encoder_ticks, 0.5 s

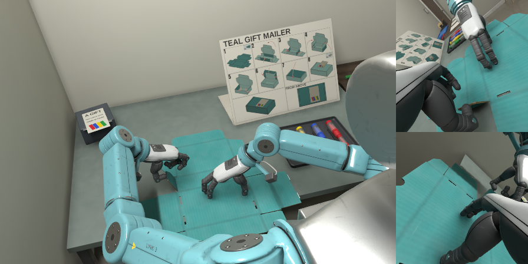R joints 53 -4 -61 67 51 -61 -20, 468 133 866, 1 0 -100, 27 96 1, 89, tips 15 -3 124, 21 97 126, 4 106 125. L joints 52 33 -28 59 83 -82 -73, 556 272 904, 3 -9 -100, -25 96 -10, 22, tips 18 -22 105, 16 -74 108, 6 -44 75. Torso joints 343. Base. Camera -122 323 1666, 73 -15 -67, -27 -96 -7
2655,2004,1352,2815,2624,1359,1817,89,15,-3,124,21,97,126,4,106,125,2640,2422,1728,2717,2991,1116,1217,22,18,-22,105,16,-74,108,6,-44,75,343,0,0,2048

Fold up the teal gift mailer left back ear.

2652,1992,1344,2772,2627,1362,1801,61,16,16,125,21,85,127,4,97,126,2671,2412,1735,2570,3000,1106,1097,24,17,-20,106,16,-74,108,6,-43,74,342,0,0,2048
